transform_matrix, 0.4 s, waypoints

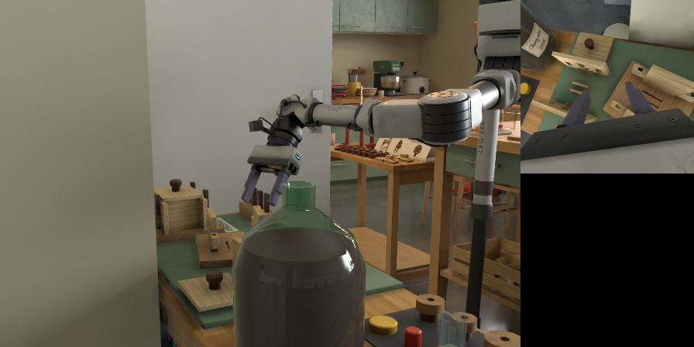R 818 -127 160, 55 30 -78, 44 -90 -3, 62. Base. Camera 1323 931 432, -43 -89 -18, -90 43 -1
matrix: 0.707 0.442 0.552 0.818 0.327 -0.897 0.298 -0.127 0.626 -0.030 -0.779 0.160; gripper: 0.062
base: 0.000 0.000 0.000

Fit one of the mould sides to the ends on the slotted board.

matrix: 0.573 0.684 0.452 0.844 0.505 -0.729 0.463 -0.092 0.646 -0.037 -0.762 0.155; gripper: 0.049
